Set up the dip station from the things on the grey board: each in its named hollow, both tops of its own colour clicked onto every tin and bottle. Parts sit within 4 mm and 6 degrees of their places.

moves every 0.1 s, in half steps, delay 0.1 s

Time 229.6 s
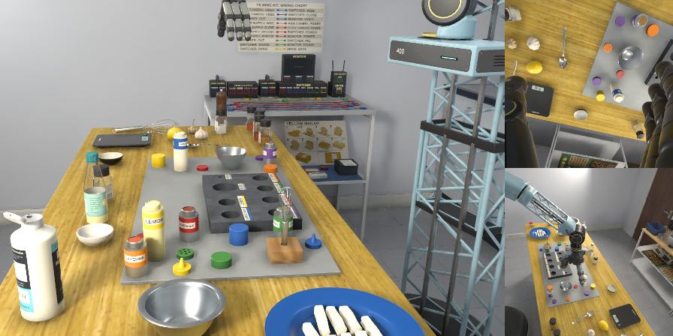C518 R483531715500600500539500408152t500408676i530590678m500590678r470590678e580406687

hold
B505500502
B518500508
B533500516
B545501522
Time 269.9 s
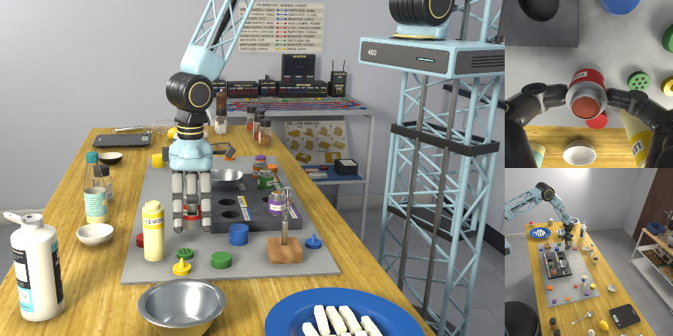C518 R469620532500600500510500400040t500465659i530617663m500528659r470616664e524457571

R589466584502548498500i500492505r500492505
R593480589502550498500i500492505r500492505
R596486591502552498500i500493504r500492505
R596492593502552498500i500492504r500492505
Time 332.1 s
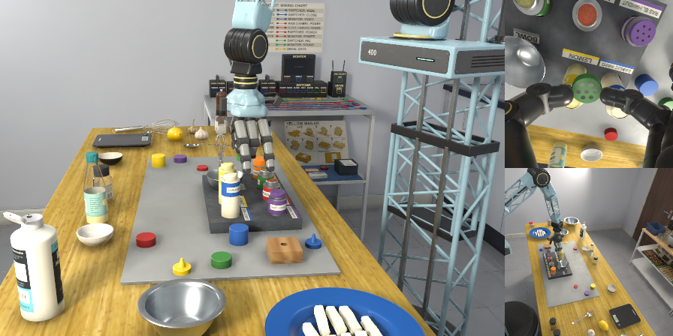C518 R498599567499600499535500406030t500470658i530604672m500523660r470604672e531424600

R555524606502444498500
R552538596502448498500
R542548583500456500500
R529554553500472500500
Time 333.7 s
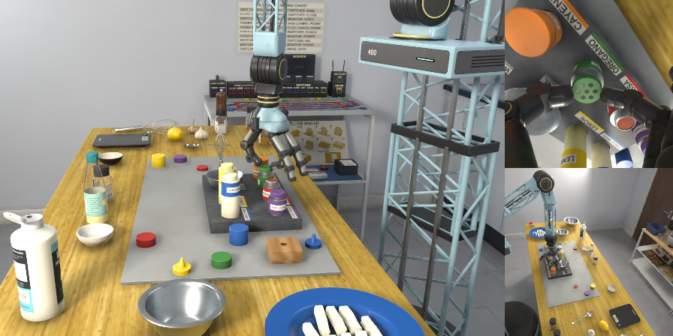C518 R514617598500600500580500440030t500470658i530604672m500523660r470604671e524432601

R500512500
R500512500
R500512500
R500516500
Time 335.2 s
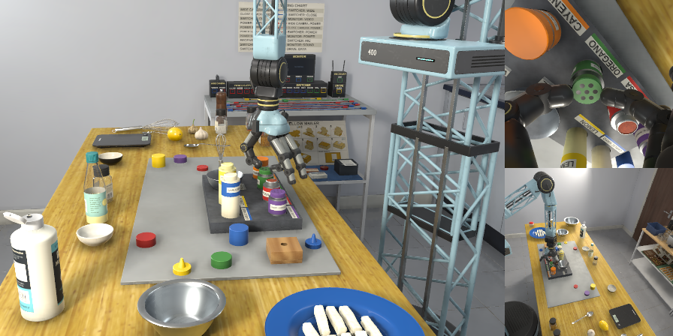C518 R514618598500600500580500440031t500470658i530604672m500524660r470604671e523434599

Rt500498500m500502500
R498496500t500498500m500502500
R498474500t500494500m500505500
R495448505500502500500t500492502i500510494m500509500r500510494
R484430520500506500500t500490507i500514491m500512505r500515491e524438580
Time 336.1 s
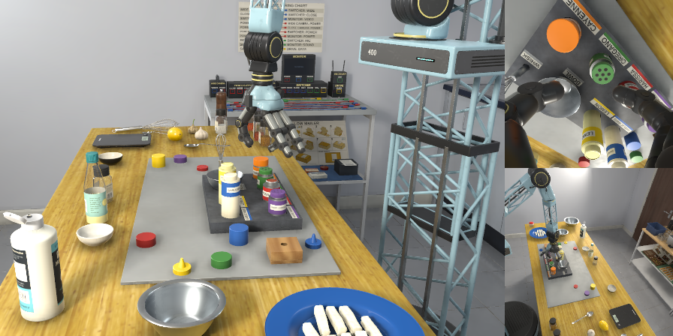C518 R508601605499600500576501435061t500457667i530620661m500541669r470619662e530419619

R413468597498526500500t500498501i500502498r500506495e502494597
R412482601500528500500t500501499e493508594
R410492602500528500500t500502498e486520584
R410502602500528500500t500501499r500503497
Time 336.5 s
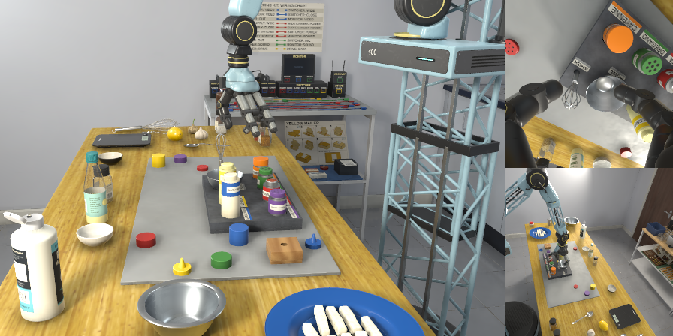C518 R492593622500600500564500423063t500455670i530624658m500542671r470620661e531417639

R410506604500528500500
R412512603500528502500r500501499
R412518601500528502500r500503497
R411526599500528502500r500504496
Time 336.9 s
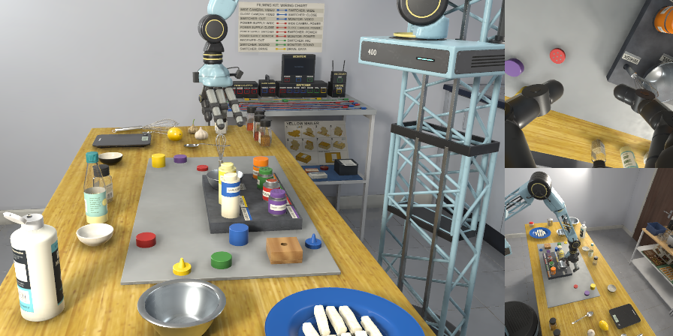C518 R471594648500600499544499410062t500456669i530624657m500542671r470622660e527425656

R413536597502526502500
R419550593502526502500
R424566586500524502500r500504496
R435586576500520502500
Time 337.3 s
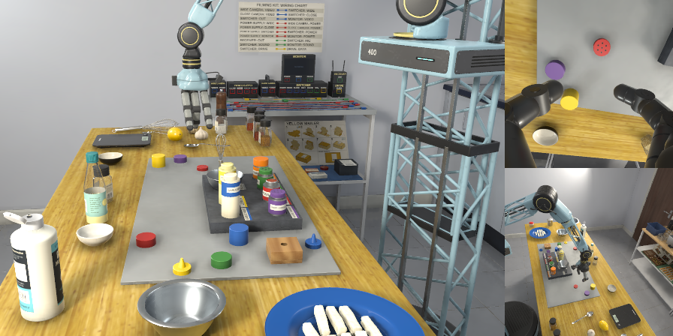C518 R452602669501600500525499403062t500456669i530624657m500542671r470622660e520439667

R449604559502516502500
R466604536502510502500
R484588514
R497560504
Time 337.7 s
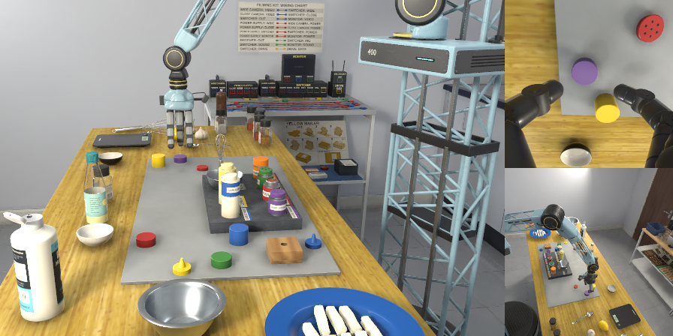C518 R441622682502600499513499401062t500456669i530624657m500542671r470622660e511462674

R502528500500500504500
hold
hold
hold
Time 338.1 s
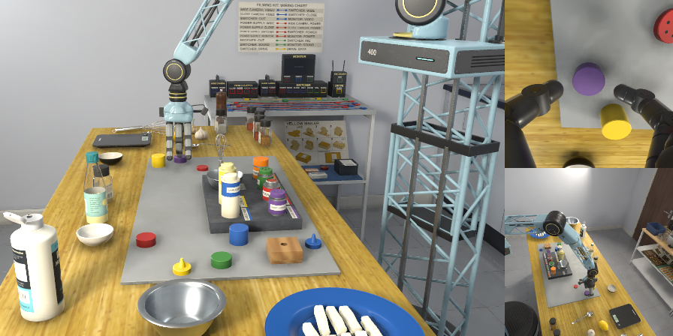C518 R440630683500600499512499401062t500456669i530624657m500542671r470622660e509469675

hold
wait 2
R500500498
hold
hold
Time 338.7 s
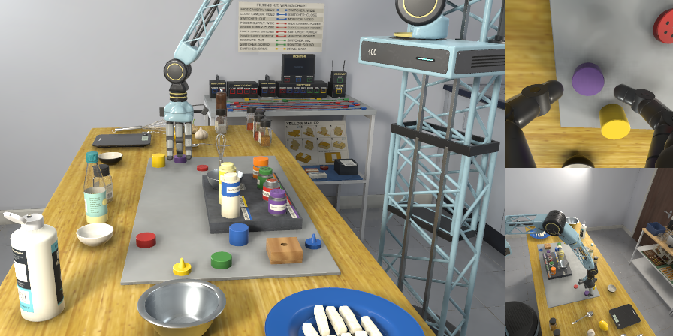C518 R440630683500600499513500401062t500456669i530624657m500542671r470622660e509468675

hold
R502514500t500503495m500497495r500503497
R504528500502500500500t500505492m500495492e488522487
R502530498
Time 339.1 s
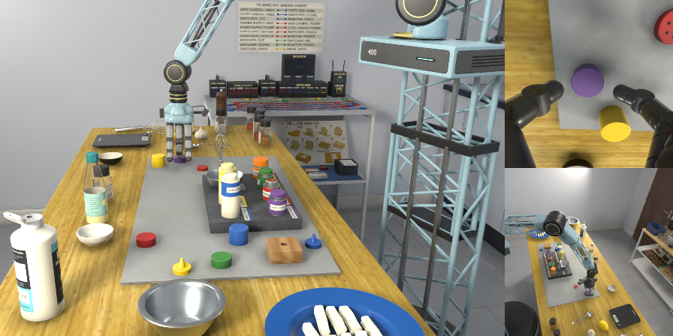C518 R441632683500600500512500401059t500458667i530624657m500540668r470622660e509469675

R500518498t500503495m500496493
R502508500m500495496
Rt500501498
Rt500501498m500496499
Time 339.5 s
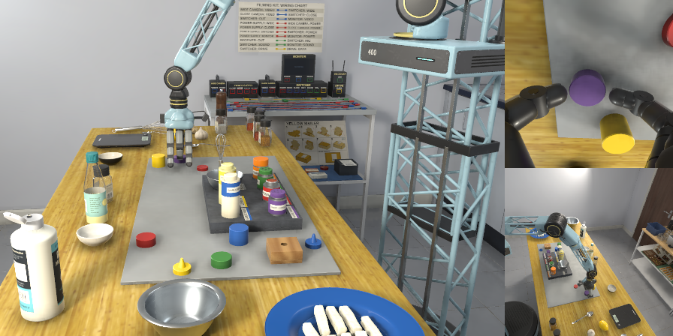C518 R441636683500600500513500401049t500462660i530624657m500534661r470621660e507473673

R500500498t500502499m500495500
Rt500503500m500495500
Rt500504500m500495500
R500496500m500495500
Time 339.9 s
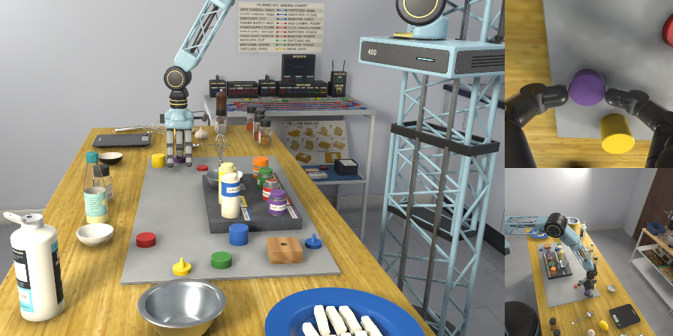C518 R441636683500600500513500401041t500465658i530624657m500528660r470621660e507473673

R500494500t500503500m500495500
Rm500499500
R502498500t500504499i500498502m500496498r500502498
Rt500506498i500493506m500493496r500498502
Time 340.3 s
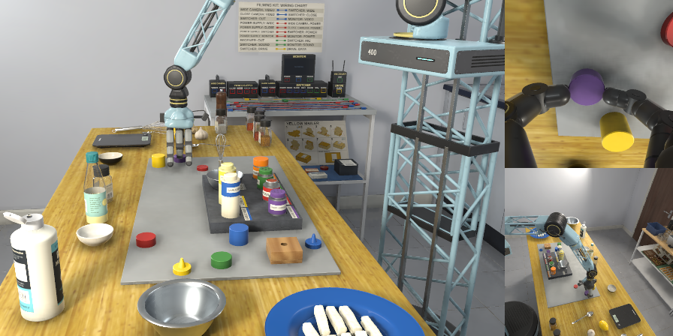C518 R441635683500600500513500401037t500466658i530624657m500527661r470621660e508472673

Rm500492496r500494505
R500496498t500507498i500492506m500491496r500492506
R500474498t500506498i500492506m500492497r500492506
R502444496i500492506m500493497r500494505
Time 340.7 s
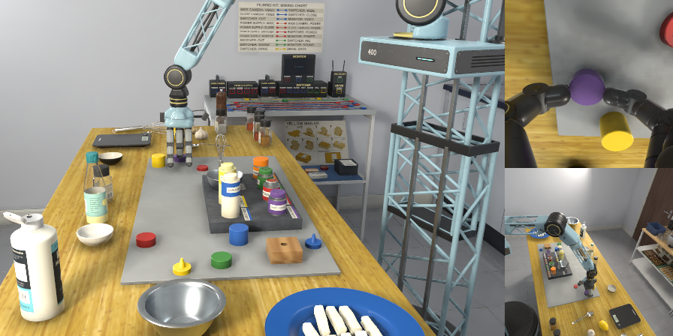C518 R441634683500600500513500401037t500467659i530617664m500527660r470614666e508472673

R507408489t500505498i500492505m500494497r500495504
R513388478500498500500i500492505r500498501
R523382461500494500500i500493505m500494498r500500499
R535388443500492498500i500493504r500502498
